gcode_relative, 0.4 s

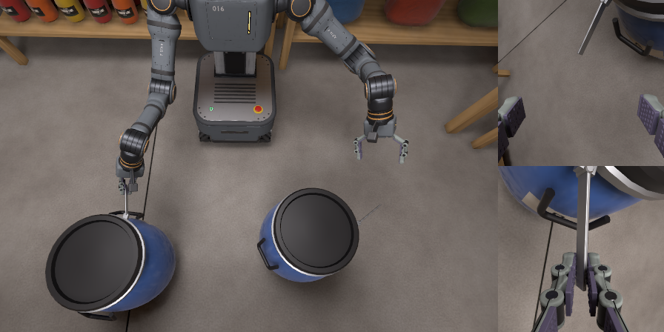R 625 -358 466, 34 -38 -86, 17 -87 46, 10. L 570 465 602, 57 27 -77, -32 -79 -52, 106. Camera 891 33 1334, -38 3 -93, 1 100 3

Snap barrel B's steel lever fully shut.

T1 G91 G1 X7.4 Y-19.7 Z0.0 A0.0 B0.1 C13.2 S7.1
T2 G91 G1 X0.0 Y0.1 Z0.0
